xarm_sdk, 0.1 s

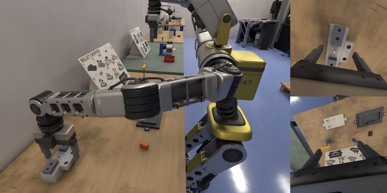R 342 -215 338, 0 0 -100, 0 100 0, 110. L 554 406 47, 0 0 -100, -99 -11 0, 92. Base. Camera 191 758 507, 18 -86 -48, -98 -20 0
right.set_servo_cartesian([341.7, -215.2, 338.2, 180.0, 0.1, 179.9])
right.set_gripper_position(850)
left.set_servo_cartesian([553.5, 405.7, 46.8, 179.9, 0.2, -83.8])
left.set_gripper_position(711)
base.move(0.0, 0.0, 0.0)

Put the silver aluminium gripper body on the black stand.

left.set_servo_cartesian([553.5, 405.7, 47.8, 179.9, 0.2, -84.3])
left.set_gripper_position(402)
base.move(-0.1, 0.0, 0.0)
